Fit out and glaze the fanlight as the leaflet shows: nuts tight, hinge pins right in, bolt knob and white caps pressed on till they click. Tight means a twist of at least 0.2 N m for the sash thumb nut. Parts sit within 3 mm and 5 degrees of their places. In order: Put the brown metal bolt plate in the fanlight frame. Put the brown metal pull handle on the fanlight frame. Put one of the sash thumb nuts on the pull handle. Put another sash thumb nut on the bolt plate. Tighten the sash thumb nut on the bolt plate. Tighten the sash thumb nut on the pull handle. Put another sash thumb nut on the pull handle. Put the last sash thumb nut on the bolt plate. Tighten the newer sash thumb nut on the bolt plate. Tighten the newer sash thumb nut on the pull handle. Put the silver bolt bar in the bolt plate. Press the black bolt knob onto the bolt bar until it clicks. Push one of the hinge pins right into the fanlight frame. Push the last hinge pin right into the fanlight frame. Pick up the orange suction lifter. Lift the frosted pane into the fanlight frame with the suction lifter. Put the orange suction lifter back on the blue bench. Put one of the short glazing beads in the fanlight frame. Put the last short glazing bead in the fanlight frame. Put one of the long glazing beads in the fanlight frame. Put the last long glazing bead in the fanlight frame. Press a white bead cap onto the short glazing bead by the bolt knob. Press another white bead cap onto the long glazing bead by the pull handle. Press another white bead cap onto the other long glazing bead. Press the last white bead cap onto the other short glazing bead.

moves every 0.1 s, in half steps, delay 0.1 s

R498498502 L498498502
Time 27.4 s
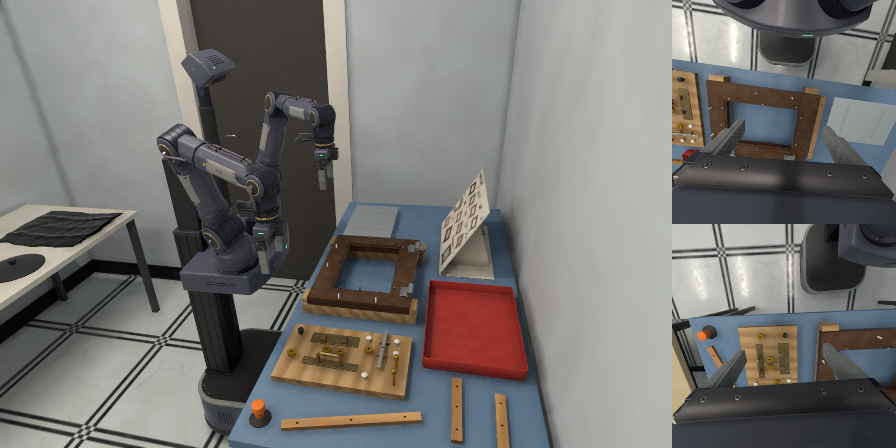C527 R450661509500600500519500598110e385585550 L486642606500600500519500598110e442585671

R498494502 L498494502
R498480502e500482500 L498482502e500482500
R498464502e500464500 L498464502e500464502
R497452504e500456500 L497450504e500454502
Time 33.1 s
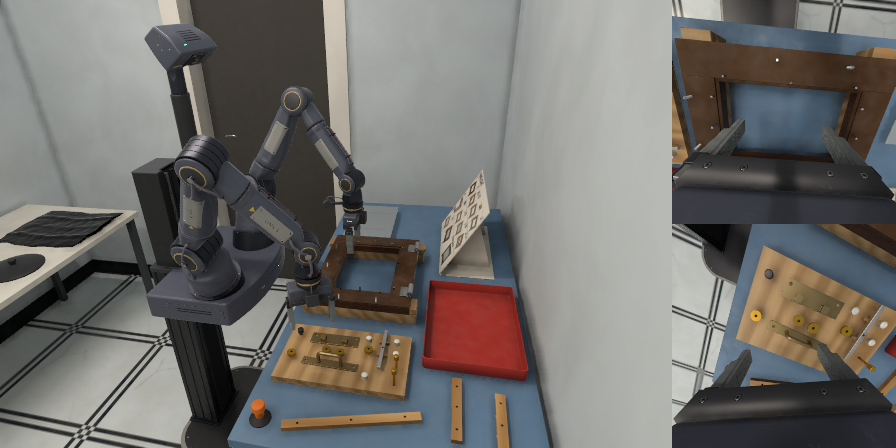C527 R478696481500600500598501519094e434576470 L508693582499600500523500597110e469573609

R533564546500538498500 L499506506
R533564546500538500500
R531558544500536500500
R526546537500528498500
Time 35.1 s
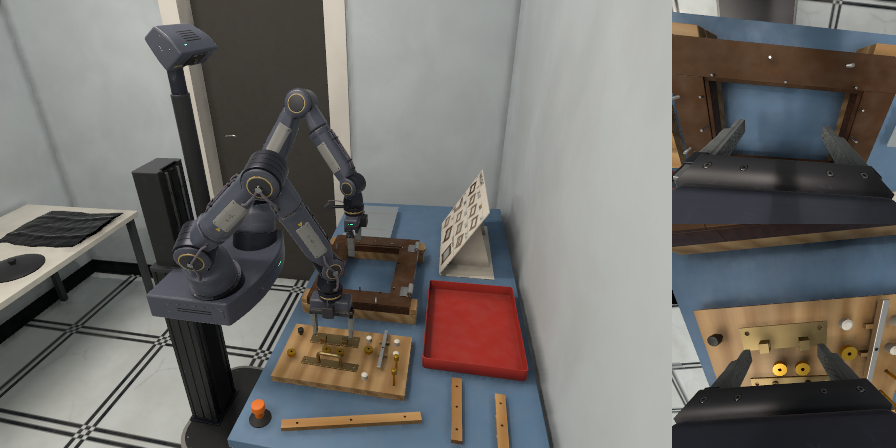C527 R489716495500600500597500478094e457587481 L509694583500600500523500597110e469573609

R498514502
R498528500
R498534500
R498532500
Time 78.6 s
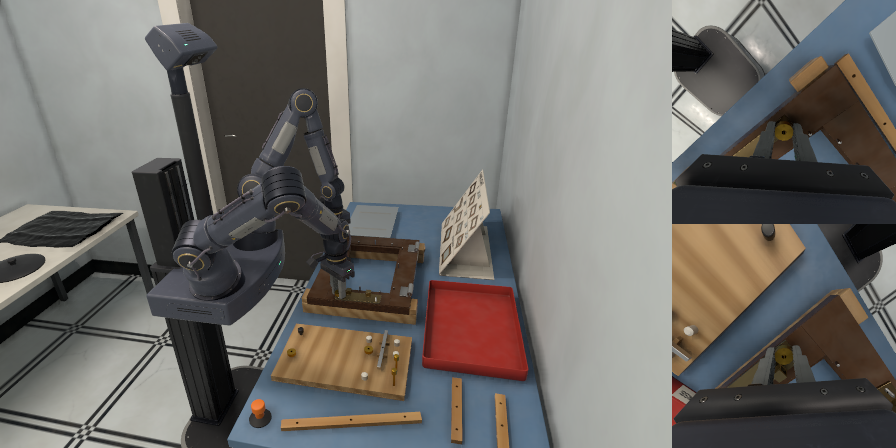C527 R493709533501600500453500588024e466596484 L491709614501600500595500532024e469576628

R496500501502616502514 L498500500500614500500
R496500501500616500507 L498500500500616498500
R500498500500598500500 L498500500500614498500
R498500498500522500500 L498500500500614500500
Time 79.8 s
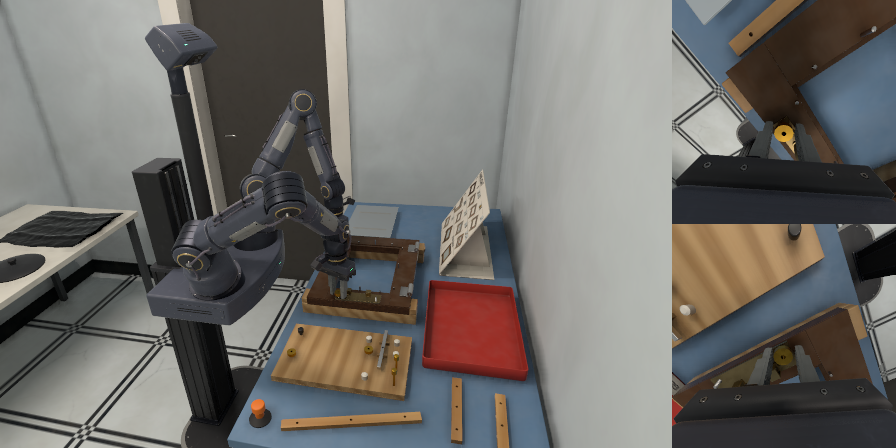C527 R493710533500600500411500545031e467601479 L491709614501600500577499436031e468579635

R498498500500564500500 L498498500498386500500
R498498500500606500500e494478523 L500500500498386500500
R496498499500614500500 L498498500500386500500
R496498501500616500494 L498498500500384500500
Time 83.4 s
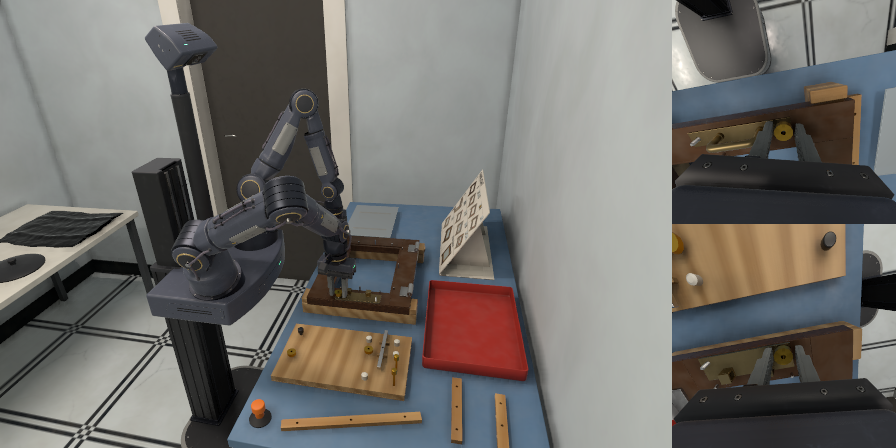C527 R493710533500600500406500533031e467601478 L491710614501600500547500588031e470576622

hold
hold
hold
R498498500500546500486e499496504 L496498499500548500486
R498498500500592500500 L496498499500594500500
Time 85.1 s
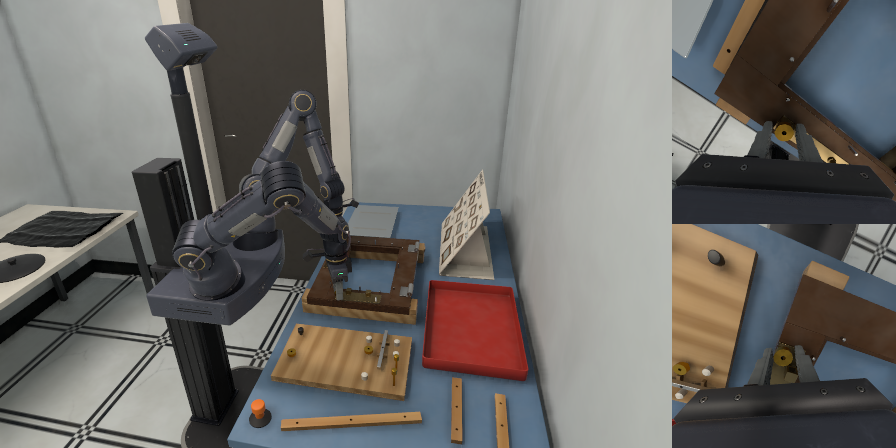C527 R493710533500600500461500592031e466597483 L491710614501600500524500403037e467581640

R498500498500386500500 L498498498500394500500
R498500498500400500487 L498498498498384500500
R498498500500480500500 L498498500498386500500
R498498500500564500500 L498498500500386500500
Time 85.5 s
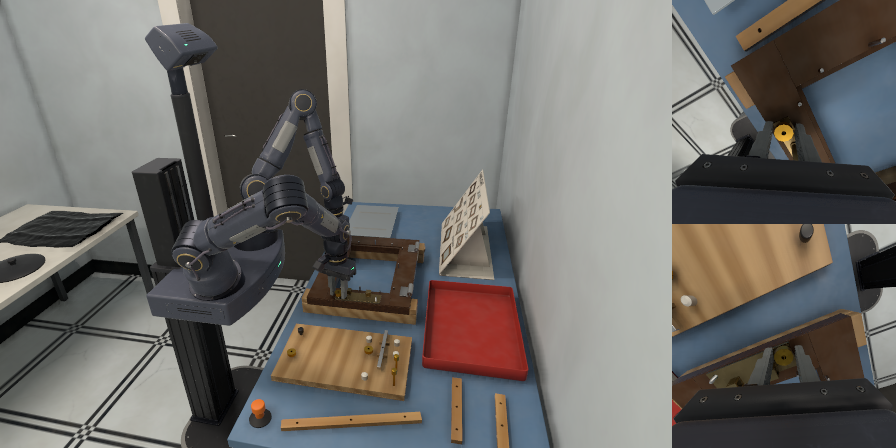C527 R493710533500600500410499543031e467601479 L491710614501600499584499445031e467579635

R498498500500606500500e496480522 L498498500500388500500
R498500500500612500500 L498500500500388500500
R496500501500614500500 L498500500500386500500
R496500501500614500507 L498498500500386500500
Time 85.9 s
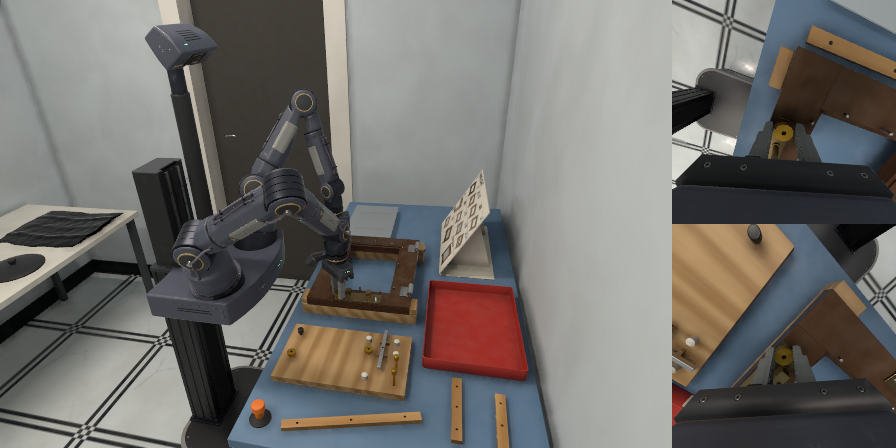C527 R493710533500600500462500593024e466596485 L491710614501600500597499525031e469577628

R496500501500616500500e493480531 L498498500498386500500
R496500501500598500500 L496500499498404500486
R496500501500518500500 L498500500500480500500
R496498501500436500500 L498498500502562500500
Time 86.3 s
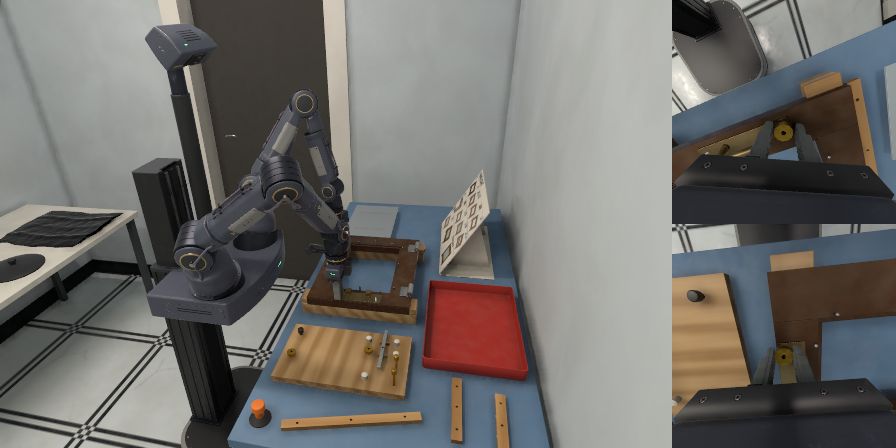C527 R493710533500600500533500594031e465593489 L491710614501600500556500583031e470576624

R498498500500396500500 L498498500502606500500
R498500498500386500500e510528461 L498498500500616500500
R498500498500384500500 L498498500500616498500
R498500498500386500500 L498498500502612498492
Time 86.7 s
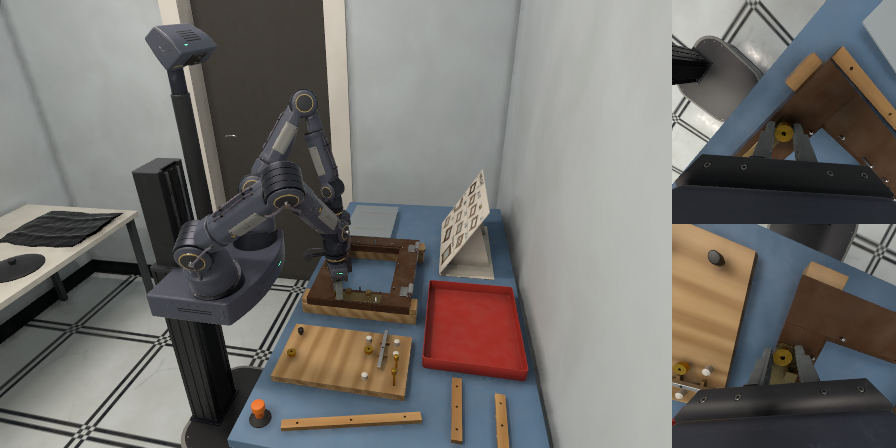C527 R493710533500600500461500592031e467598482 L491710614501600500597500523025e469578631

R498498500500386498500 L498498500502614500500
R498498500500402498486e504524474 L498498500500614500500
R498500500500478500500 L498498500500616500500
R498500500500564500500 L498498500502614498514
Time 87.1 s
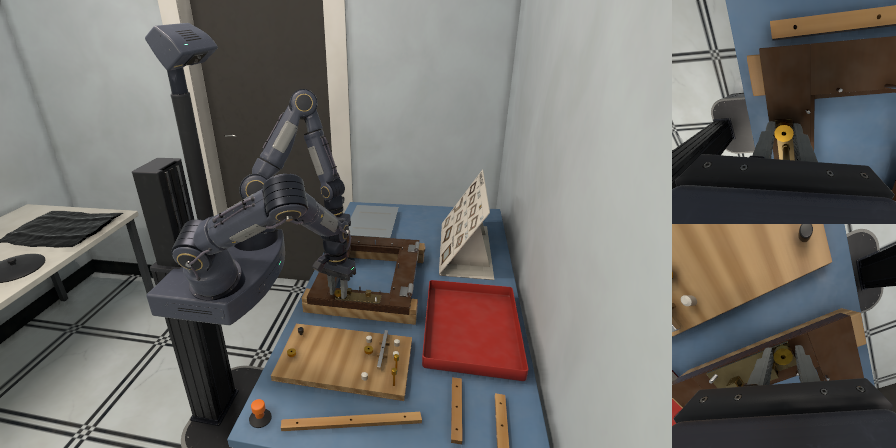C527 R493710533500600500410500543031e467602478 L491710614501600500582499443025e467580637

R498498500500606500500 L498498500502616498506
R496498499500614500500e496478526 L498498500502598500500
R496498499500616500500 L498498500500522500500
R496498501502616500506 L498498498498436500500
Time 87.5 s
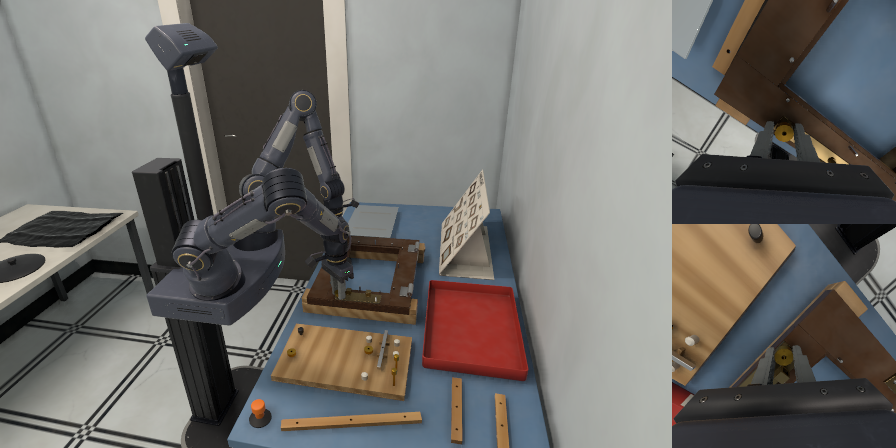C527 R493710533500600500463500593025e466596484 L491710614501600500524500403039e467581640

R496498501502614500500 L498498498498394500500
R496498501500598502500 L498498500500386500500
R496498501500522500500 L498498500500384500500
R496498501502436500500e506518475 L496498499500388500500
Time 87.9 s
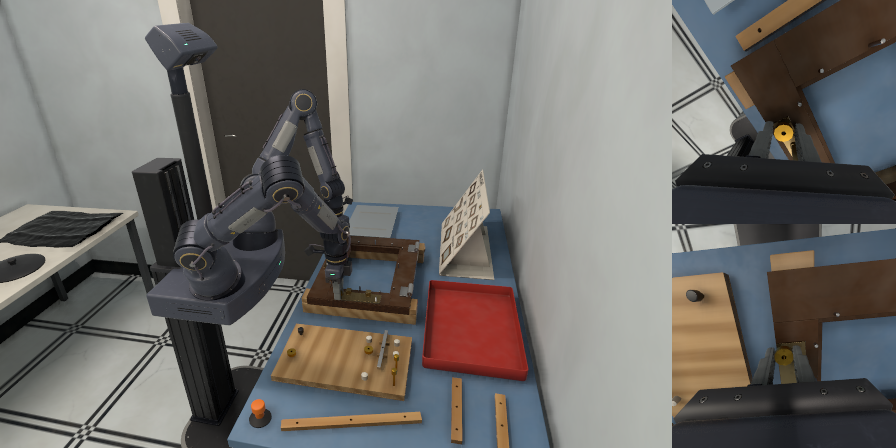C527 R493710533500600500533500594029e465592490 L491710614501600500584499445031e468579635

R496498497500396500500 L496498497498386500500
R498498498500386500500 L498498498498386500500
R498498500500386500500e508530465 L498500500500388500500
R498500500500386500500 L498500500500388500500
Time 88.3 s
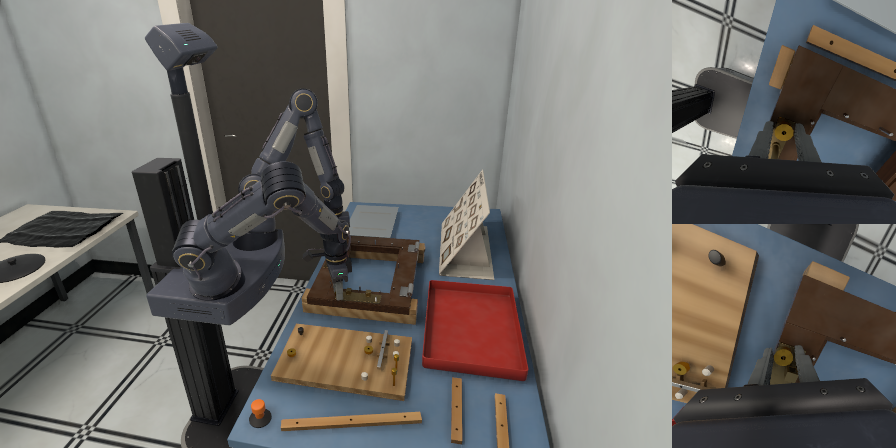C527 R493710533500600500461500592031e466598482 L491710614501600500597499525031e469577629

R498500500500386498500 L498498498498384500500
R498498500500394498500 L498498500498392500500
R498500500500434500500 L498500500500434500500
R498500500500474500500
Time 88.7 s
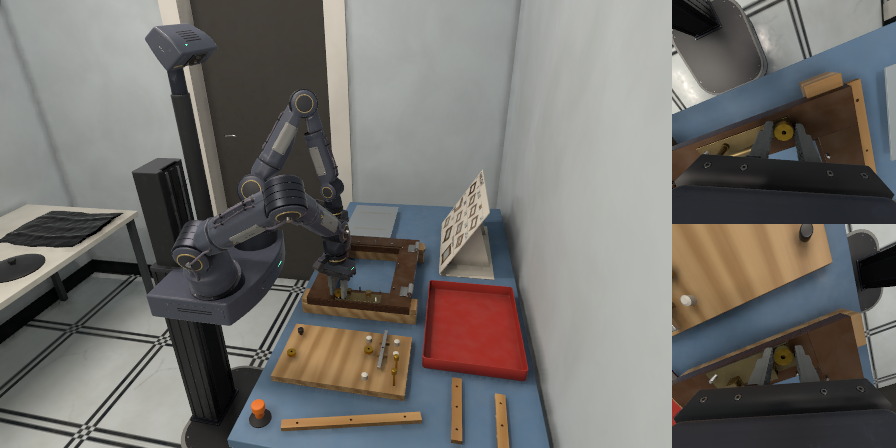C527 R493710533500600501407500538031e467602478 L491710614501600500551500586031e470576623

L498498500500498500500
R498498500
R498498500500508500487 L498498500500508500487
R498498498500546500500e500496502 L498498500500546500500
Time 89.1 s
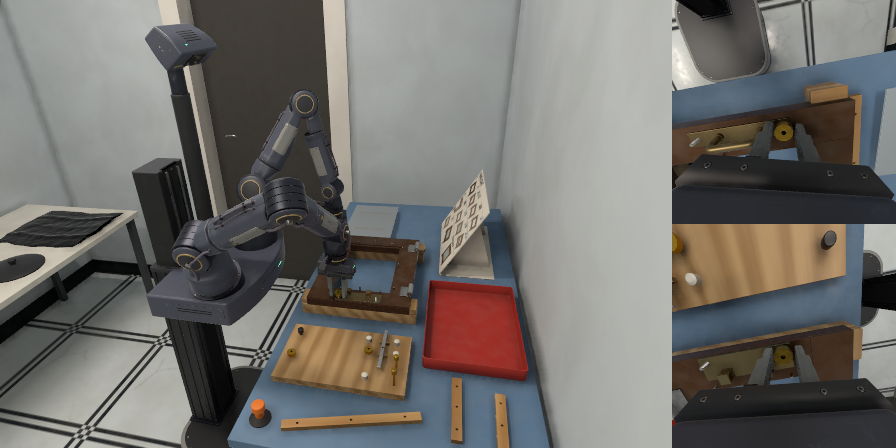C527 R493710533500600501406500534031e467602478 L491710614501600500548500588031e470576623

R498498500500588500500 L498498500500588500500
R498500500500612500500 L498500500502612500500
R498500500500612500500 L498500500502614500500
R496500501500614500500 L498500500500614500500
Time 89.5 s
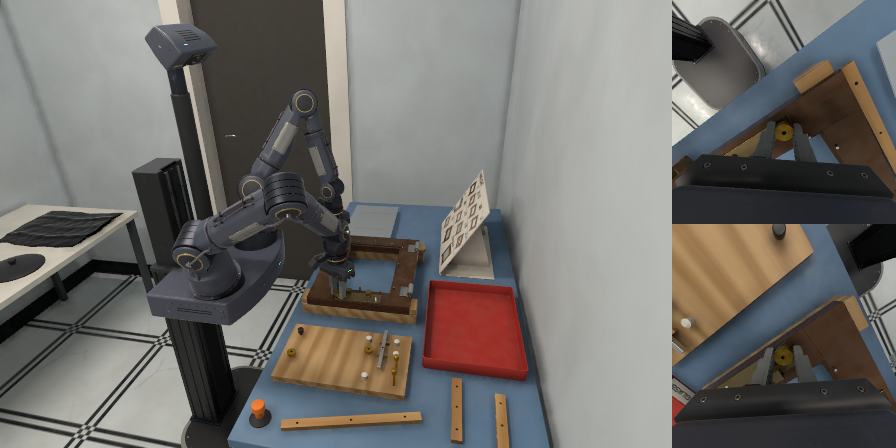C527 R493710533500600500445500583024e466597483 L491710614501600500591499542024e469577629

R496500501500614502507e496480528 L498500500500612500494
R496500501502614502500 L498500500502612498500
R496500501502600500500 L498500500502616498500
R496500501500520500500 L498500500500614500500
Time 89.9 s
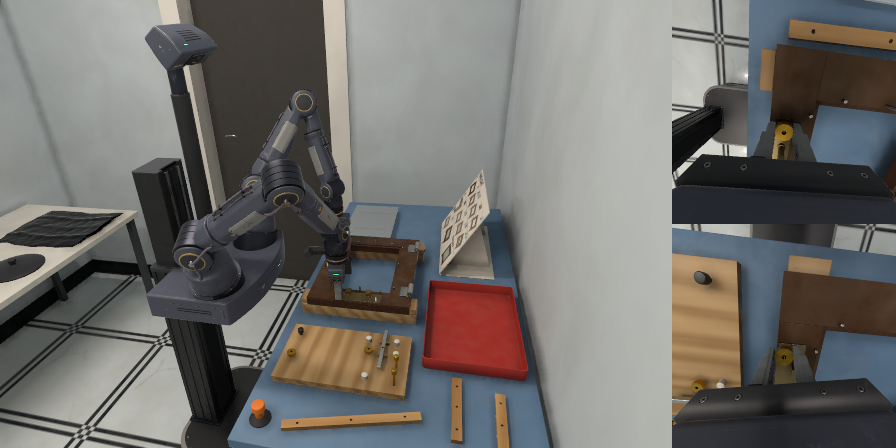C527 R493710533500600500524500597024e465593489 L491710614501600500592499461023e468579635

R496500501500436500500 L500500500500614500515
R498500500500394500500e510528463 L500500500502612498508
R498498498500388500500 L500500500502596498500
R500498498500386498500 L500500500500520500500
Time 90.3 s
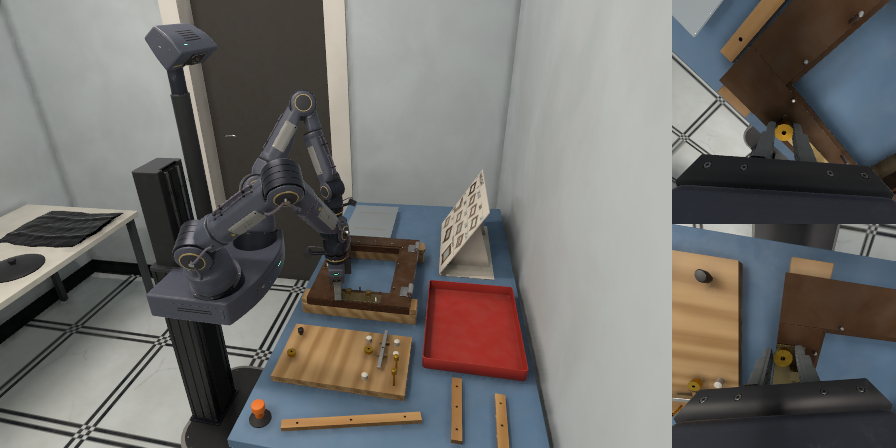C527 R493710533500600500481500598031e466597484 L491710614501600500534500406025e467581640

R500500500500386498500 L498498500500438500500
R498500500500388500500e507530469 L496498499500396500500
R498498498500402500486 L496498497498386500500
R498498498500480500500 L498498498498386500500
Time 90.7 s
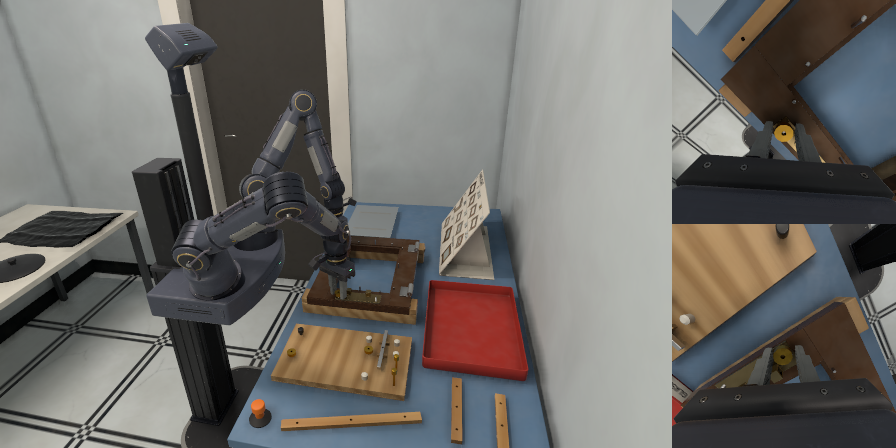C527 R493710533500600501415500552031e467602478 L491710614501600500570500429031e467580637

R498498500500562500500 L498498500500386500500
R498498502500604500500e496478524 L498498502500388500500
R498500500500614500500 L498498500500386500500
R496500499500614500500 L498500498500388500500
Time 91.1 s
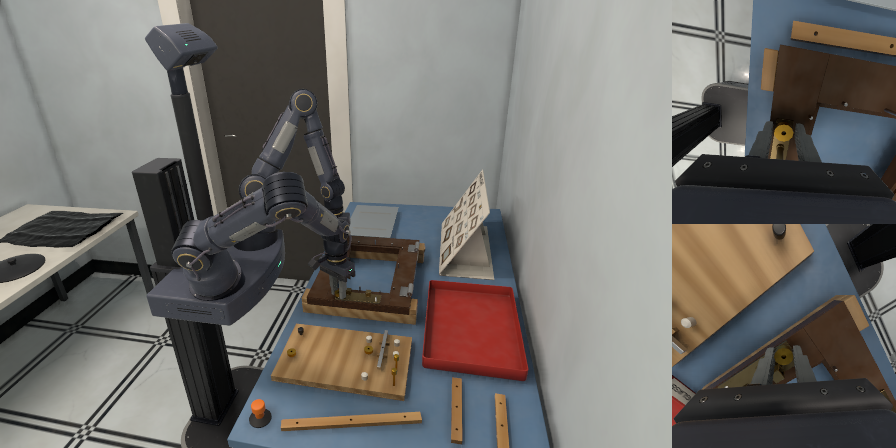C527 R493710533500600500444500583024e467598482 L491710614501600500600499504031e468578631

R496500501500614500507e494476527 L498500500498386500500
R496500501502616500500 L498498500498386500500
R496500501502600500500 L496498499500402500486
R496500501500520500500 L498500500500482500500
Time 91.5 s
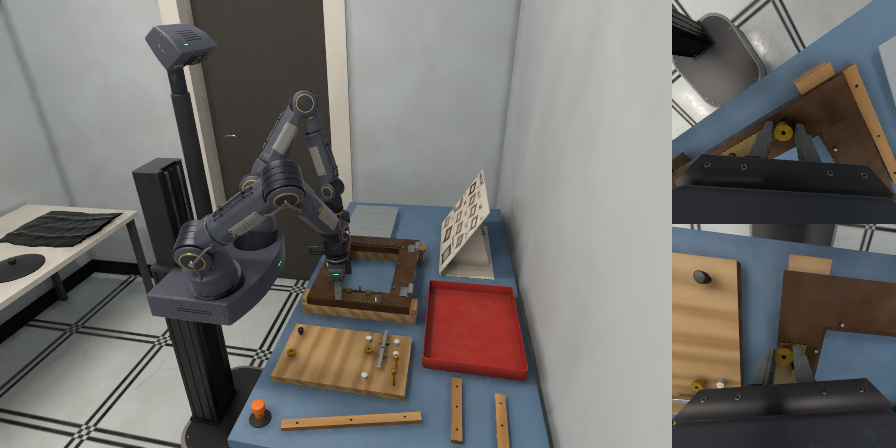C527 R493710533500600500524499597024e465593489 L491710614501600500564500577031e470576624

R496500501500436500500 L498500500500564500500
R498498500500394500500e510528463 L498498500502604500500
R498498500500386500500 L498498500502614498500
R498500500500386500500 L498498500500616498500
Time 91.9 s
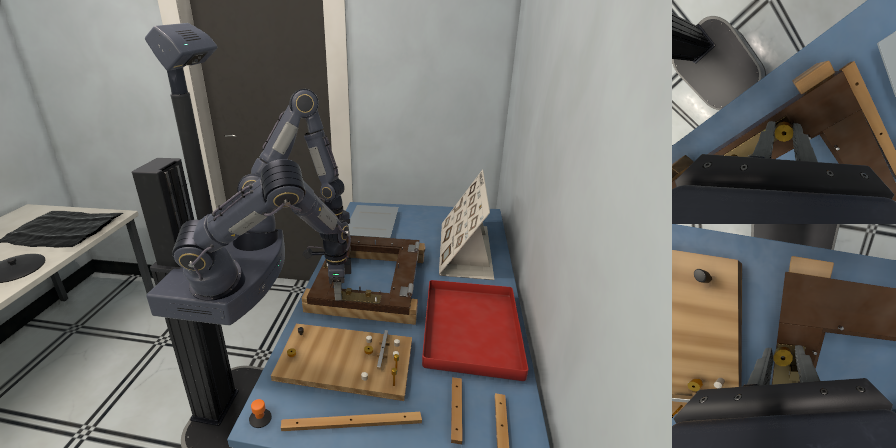C527 R493710533500600500481500598031e466597483 L491710614500600500590500543025e469577629

R498500500500386500500 L498498500500614500492
R498498498500386498500e507528471 L498498500502614500500
R498498498500402498486 L498498500502614498500
R498500500500478500500 L498498500502614498500
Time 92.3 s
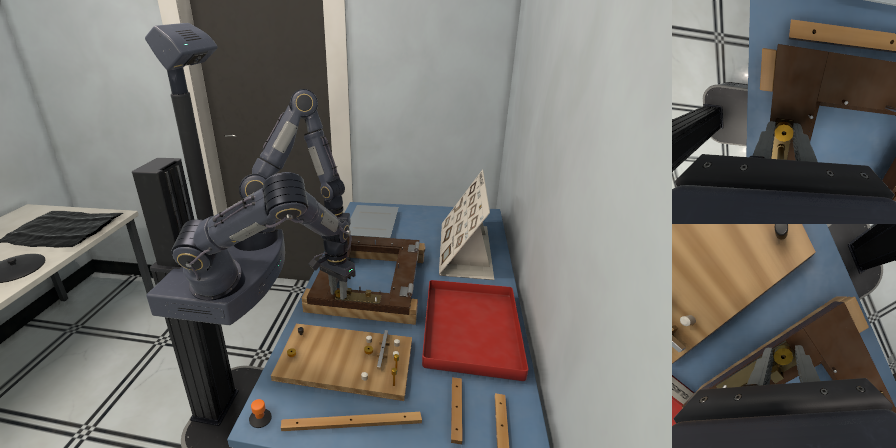C527 R493710533500600501415500552031e467602478 L491710614501600500592499461025e468579635

R498500500500562500500 L498498500500614500514
R498498500500606500500e494480523 L498498500500616500506
R496498499500614500500 L498498500502598498500
R496498501500614500500 L498498500500520498500
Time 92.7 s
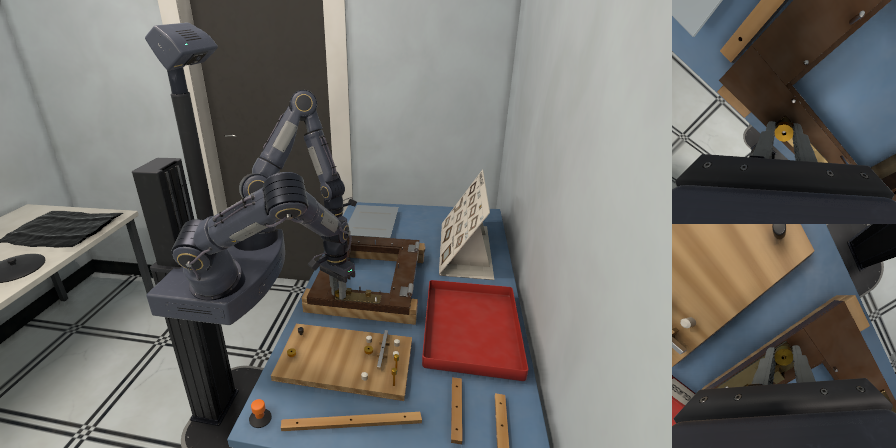C527 R493710533500600500444500583023e466598482 L491710614501600500533500406029e467581641

R496498501500614500508e495478530 L498498500500438500500
R496498501502614500500 L498498500498394500500
R496498501502600500500 L498498498498384500500
R496498501500522500500 L498498500500384500500
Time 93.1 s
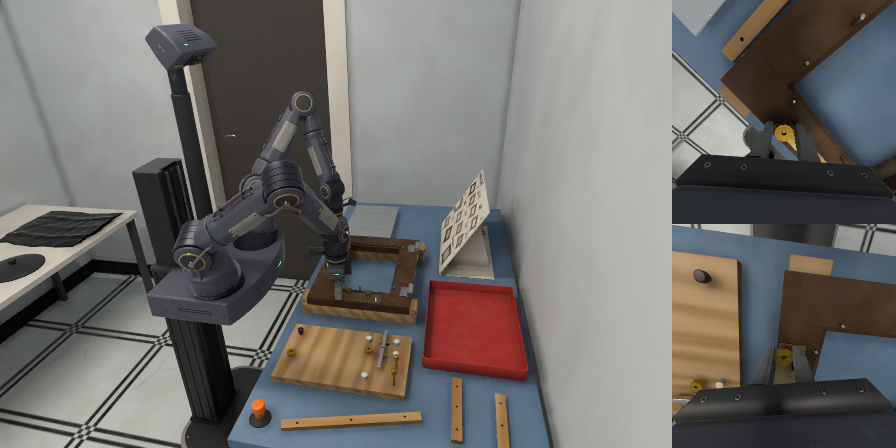C527 R493710533501600500523499597023e465593488 L491710614501600500570499428031e467580637

R496498501500438500500 L498498500500386500500
R496498501500394500500 L498498500498386500500
R496498501500386500500e510530463 L498500500498388500500
R496498501500380500500 L498500500500384500500
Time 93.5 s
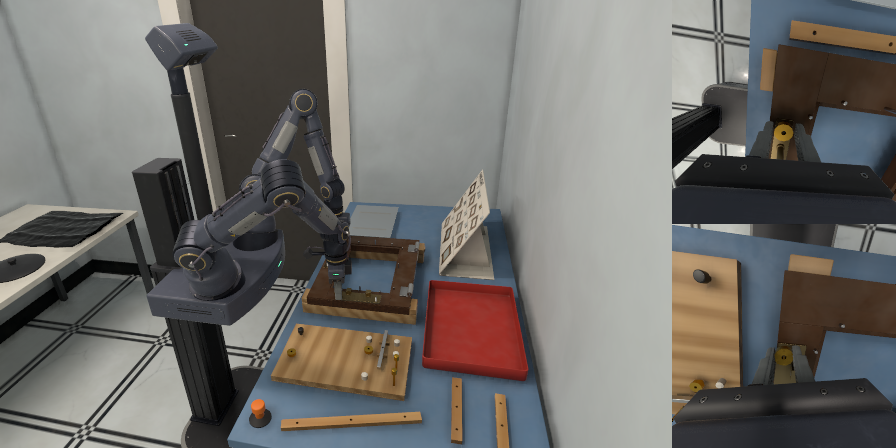C527 R493710533501600500482500598027e466597483 L491710614501600500600499505031e468578631

R498500500500384500500 L498498498500388500500
R498500500500384500500 L498498498500386500500
R498498498500394500500e506528473 L496498499498394500500
R498498498500434500500 L498500500498434500500
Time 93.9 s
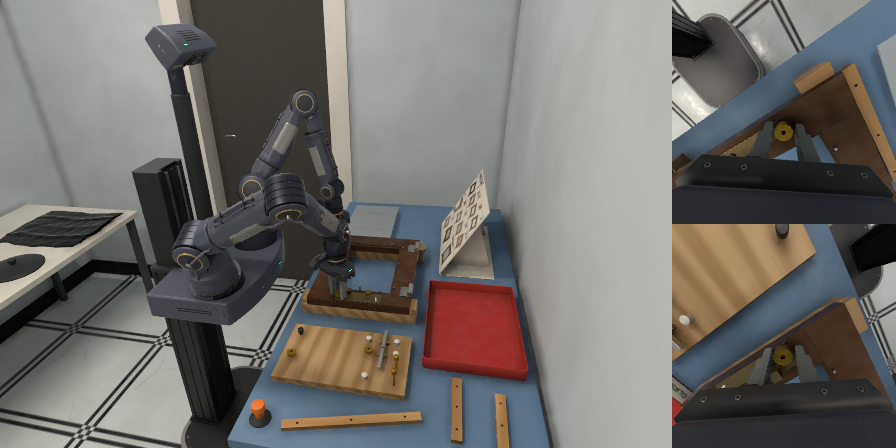C527 R493710533500600501415500552031e468602477 L491710614501600500564499577031e470576624

R498498500500474500500 L498500500500474500500
hold
L498498500
R498500500500508498486 L498498500500508500487
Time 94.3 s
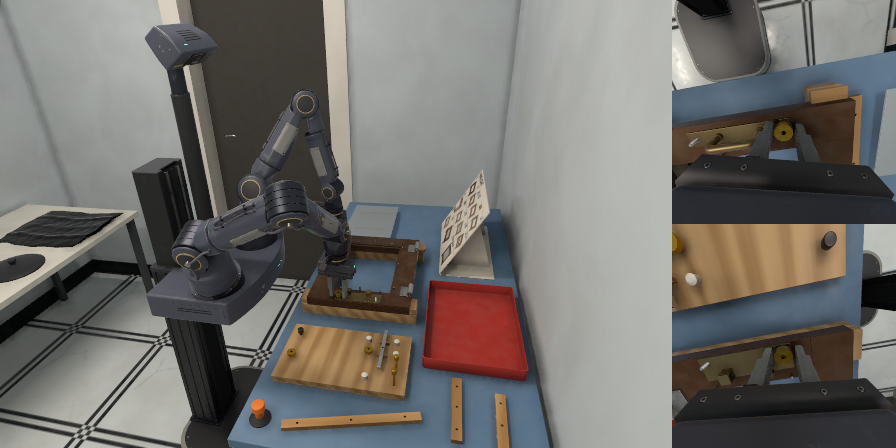C527 R493710533500600501406499533031e468603477 L491710614501600500547499588031e470576623

R498500500500546500500 L498498500500548500500
R498498500500588500500 L498498500500590500500
R500498500500610500500e494478523 L498498500502610500500
R498498500500612500500 L498498500502612500500
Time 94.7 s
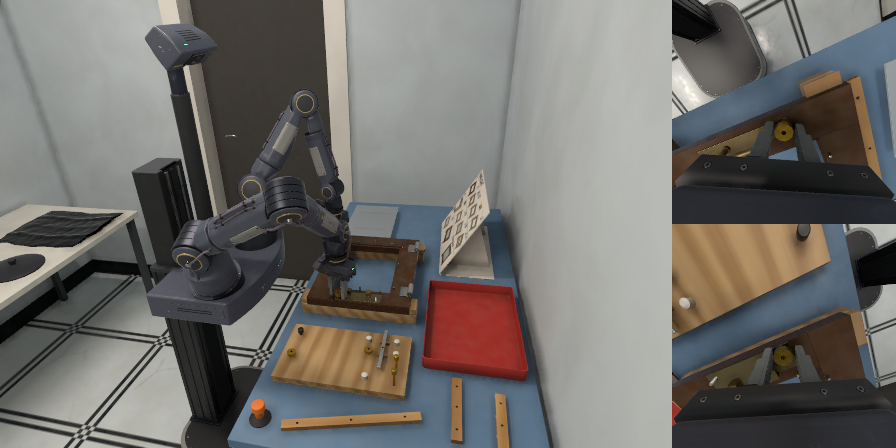C527 R493710533500600500429500570026e467599480 L491710614501600500580500559024e469577628

R496500501500612500500 L498498500502612500500
R496500501500614500507e496478528 L498498500500614498500
R496500501502614500500 L498498500500612498494
R496500501502598500500 L498498500502612500500
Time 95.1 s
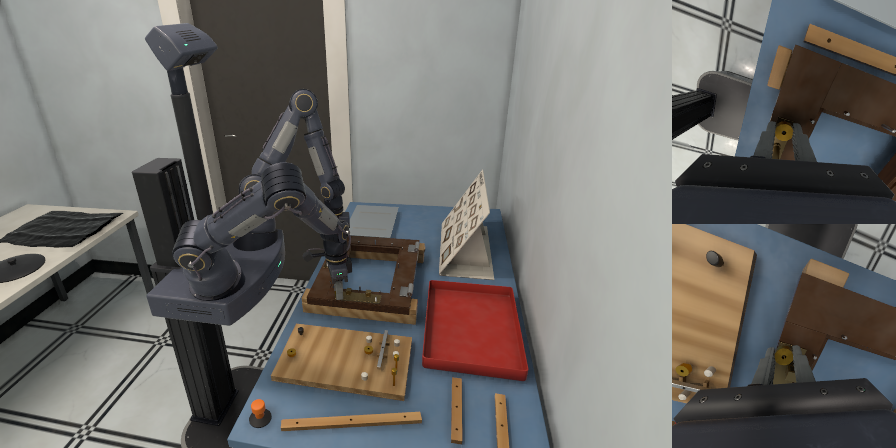C527 R493710533501600500503500600024e466594487 L491710614501600500598499481023e468579634

R496498501500524500500 L498498500502616498500
R498498500500436500500 L500498500502612498515
R498500498500394500500e510528461 L500498500502614500508
R498500498500386500500 L500498500502596500500
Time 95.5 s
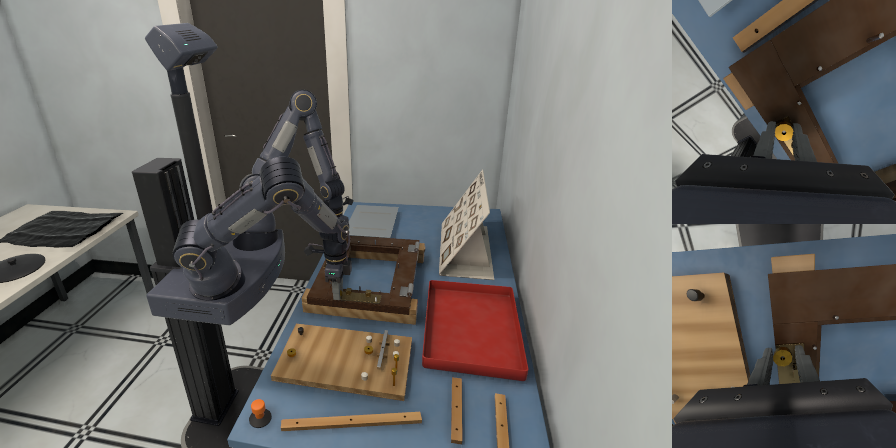C527 R493710534500600500502500600031e466596485 L491710614501600500552499414023e467581640

R498500498500384500500 L498498500500522500500
R498500500500388500500 L496500499500436500500
R498498500500388500500 L498498500500394500500
R498498500500400500486e506528475 L498498498500386498500
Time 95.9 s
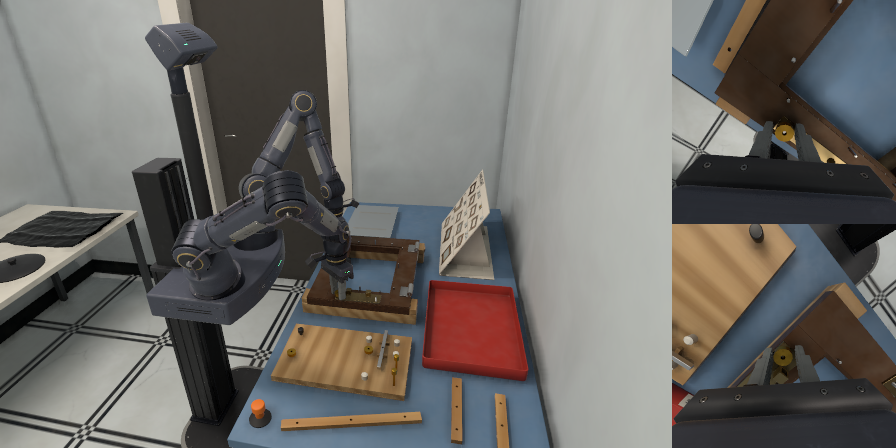C527 R493710533500600500427500568031e467601479 L491710614500600500554500416031e468580638

R498498500500480498500 L498498500500388498500
R498500500500562498500 L496500499498384500500
R498498500500604500500 L498498500498386500500
R498498500500612502500 L498498500498388500500
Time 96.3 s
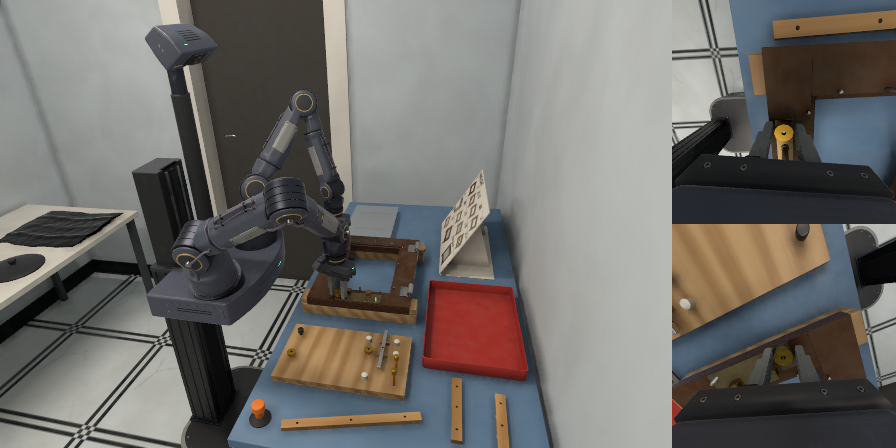C527 R493710533500600500428500570029e467600480 L491710614501600500599499484031e468578632

R498498502502614500500e496480524 L498498498500388500500
R498498502502614500508 L498500500500388500500
R498498502502612500500 L498500500498388500500
R498498502500598500500 L498498500498402500486
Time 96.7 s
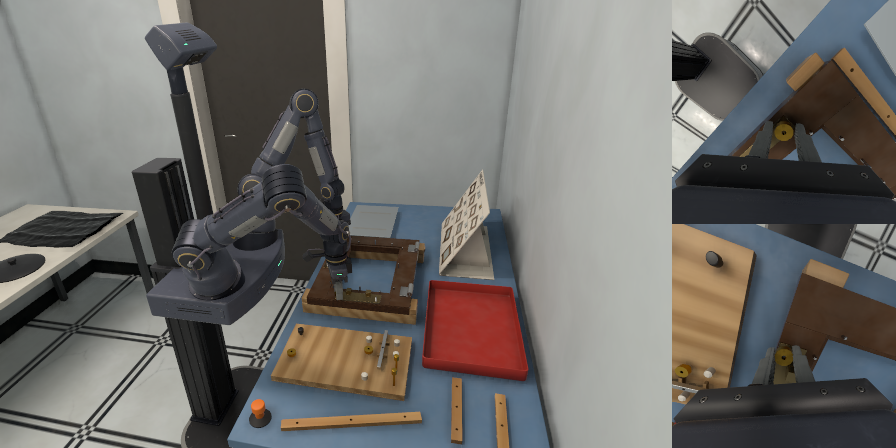C527 R493710533500600500504500600023e466595487 L491710614501600500578499562031e470576625

R498498502500522500500 L498498500500478500500e500502502
R498498502502438500500 L498500500502564500500
R496500497500394500500e508528461 L498500502502606500500
R498498498500384500500 L498498500500616500500
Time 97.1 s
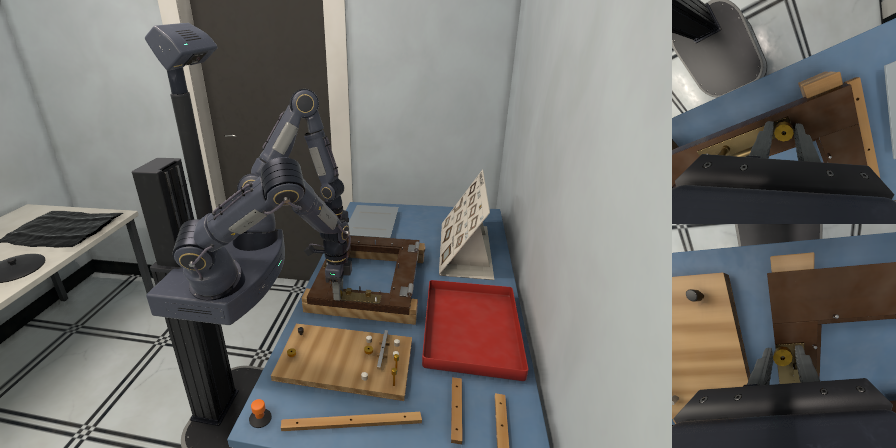C527 R493710533500600501502499600031e466596485 L491710614501600500580499561025e469577629

R498500500500384500500 L498498500500616500500
R498500500500386498500 L498498500502614498492
R496500499500386498500e507528471 L498498500502614498500
R496498499500400500486 L498498500502616498500
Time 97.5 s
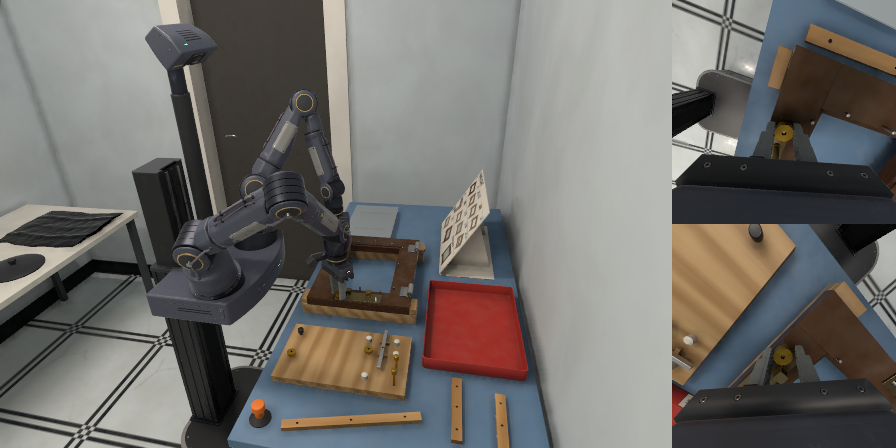C527 R493710533500600501427500568031e467601478 L491710614501600500598499481025e468579635

R498498498500478500500 L498498500500614500500
R500498500500562500500 L498498500500614500515
R498498500500606500500e496480524 L498498500502612498506
R498498500500614500500 L498498500502596498500
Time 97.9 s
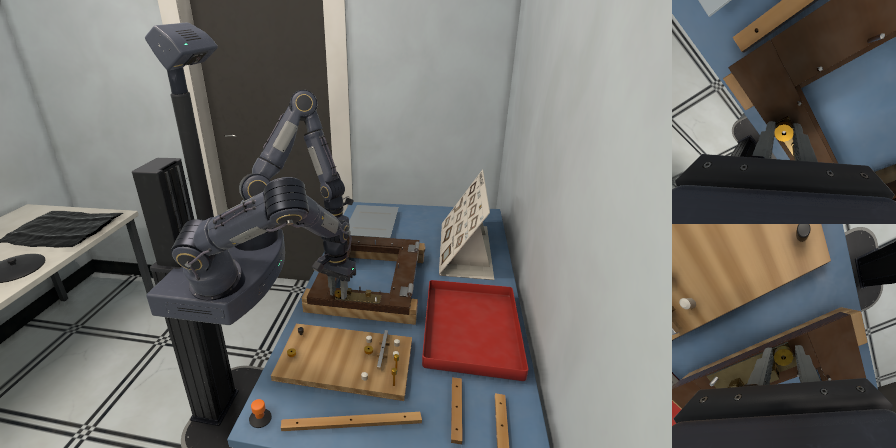C527 R493710533500600500428500570025e467600480 L491710614501600500551499414025e467581640

R496498499500614500500 L498498500500520500500
R496498501500614500506 L498498500498436500500
R496498501500612500500e494480527 L498498500498396500500
R496498501502598500500 L498498498500386500500
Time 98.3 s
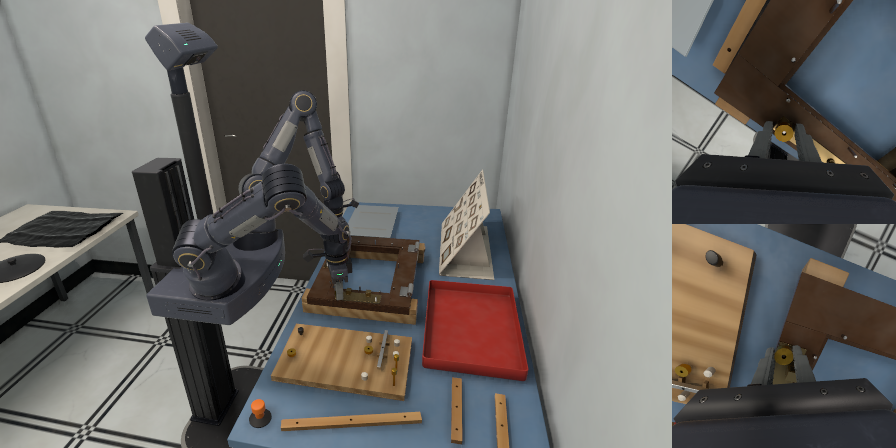C527 R493710533501600500504500600025e466595486 L491710614501600500553499415031e467581639

R496498501502522500500 L498500498500384500500
R498498500500438500500 L498498500498384500500
R498500500500394500500 L498498500498386500500
R498500498500384500500 L498498500500386500500
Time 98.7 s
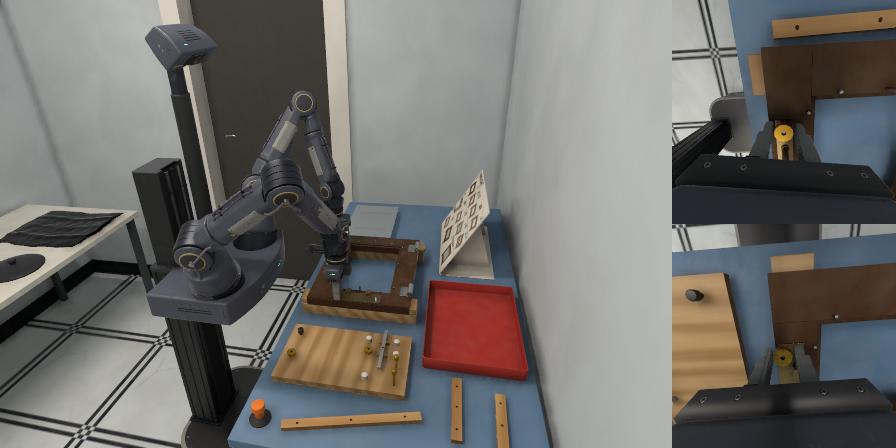C527 R493710534500600501502499600031e466596484 L491710614501600500599499483031e468579634

R496500497500384500500e509530467 L496500497500386500500
R498498500500386498500 L496500497498386500500
R498498500500386498500 L498498500498386500500
R498500500498394498500e506526477 L498498500500394502500
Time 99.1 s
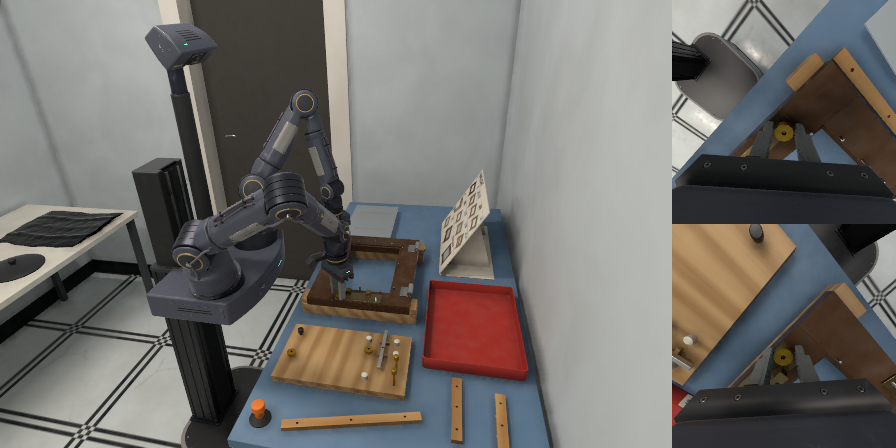C527 R493710533500600501427499568031e467601478 L491710614501600500578499562031e470577627

R498500500500430500500 L498498500500432500500
R498500500500476500500 L498498500500476500500
R498498500
hold
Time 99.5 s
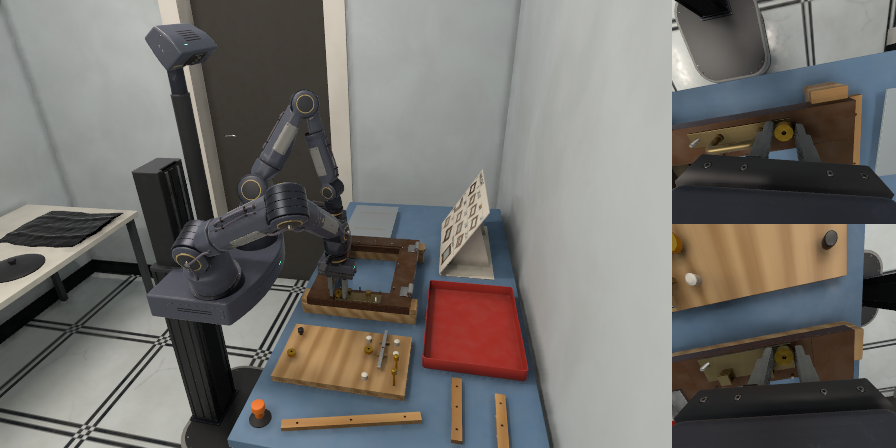C527 R493710533500600501406500533031e468604476 L491710614501600500547500588031e470576624

R498498500500500500500
hold
R498500500500526500487 L498500500500526500487
R498500500500570500500 L498500500500570500500
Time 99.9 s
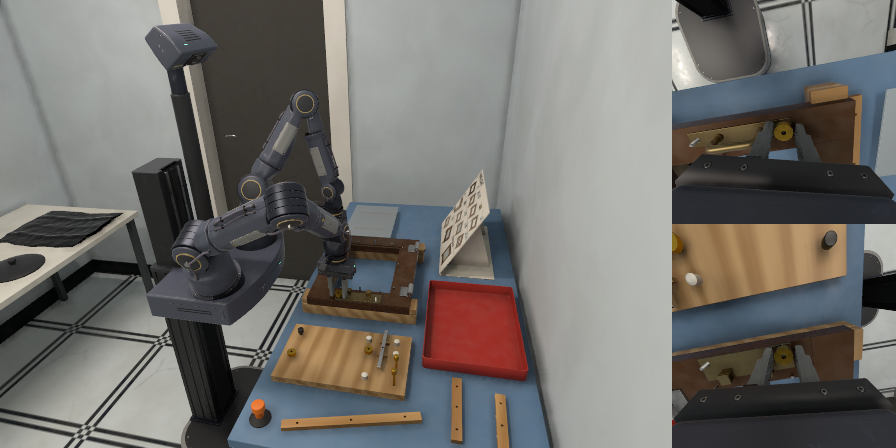C527 R493710533500600500408500540031e468603477 L491710614501600500553500585031e470576625

R498498500500602500500 L498498500500602500500
R498498500500614500500e494478523 L498498500500614498500
R496498501500616500500 L498498500502616498500
R496498501502612500500 L498498500502612498493
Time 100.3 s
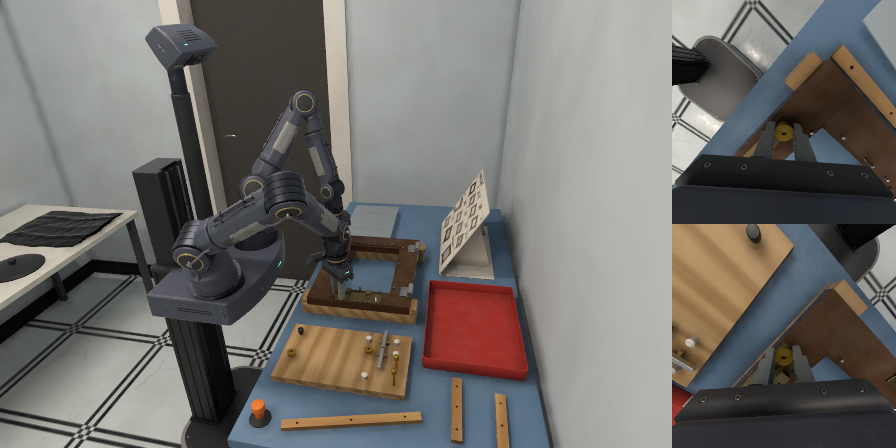C527 R493710533500600500463500593023e467598482 L491710614501600500598499522024e469578631

R496498501502612500508 L498498500500612500500
R496498501500614500500e495480530 L498498500500614500500
R496498501500564500500 L498498500502614500500
R498498500500476500500 L498498500502614498500
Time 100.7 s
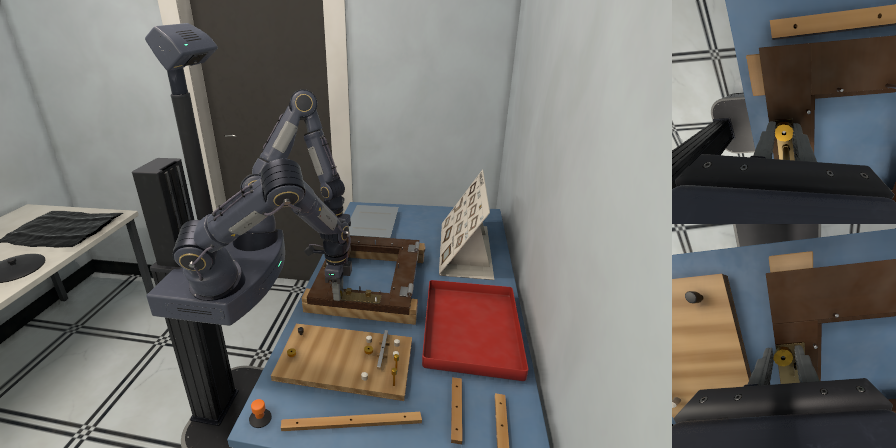C527 R493710534500600500532500595031e465594487 L491710614501600500582499442023e468580637

R498498498500410500500 L498498500502614498514
R498500498500388500500 L498498500502614500508
R498500500500388500500 L498498500500562500500
R498500500500384500500e509530469 L498498500500476500500
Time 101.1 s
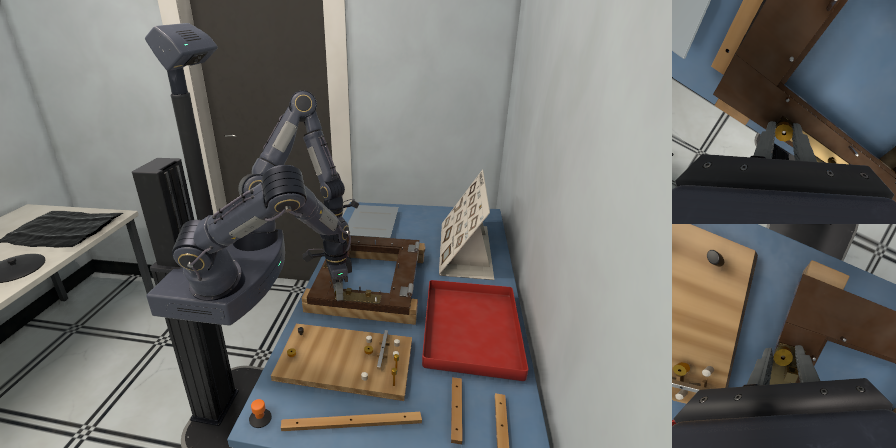C527 R493710534500600500460500592031e467598482 L491710614501600500525499403023e467582642

R498498498500386500500 L498498500500410500500
R498500498500386500500 L498498498500388500500
R498500500500436498486 L498498500500384500500
R498498500500526498500e500498502 L498498500500386500500
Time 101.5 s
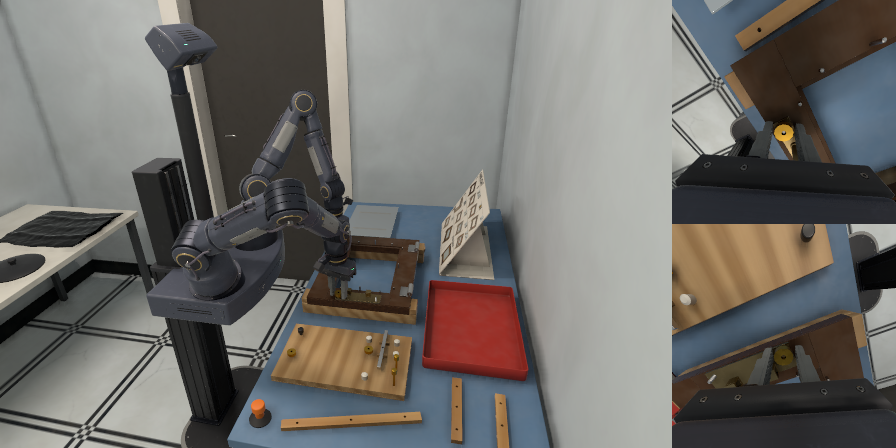C527 R493710533500600501410500544031e468603477 L491710614501600500583500444031e468580637

R498498500500590500500 L498500500498384500500
R498498500500610500500 L498500500498388500500
R498498500500612500500 L498498500500388500500
R496498501502614500500e494478525 L498498500500386500500
